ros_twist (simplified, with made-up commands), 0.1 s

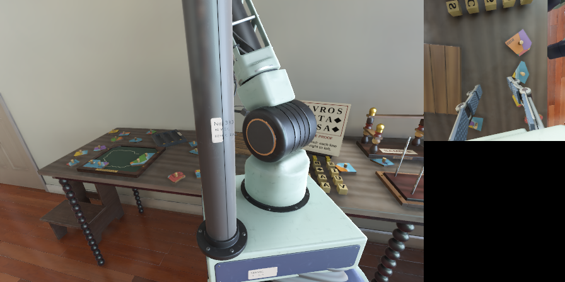R 446 46 92, 1 0 -100, -97 23 -1, 70. Base. Camera -330 155 488, 91 -5 -42, -9 -99 -7

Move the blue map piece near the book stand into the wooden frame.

twist: {linear: {x: -0.082, y: -0.252, z: -0.005}, angular: {x: 0.03, y: -0.02, z: -0.75}}
gripper: {position: 0.070}
cmd_vel: {linear: {x: 0.000, y: 0.000}, angular: {z: 0.00}}
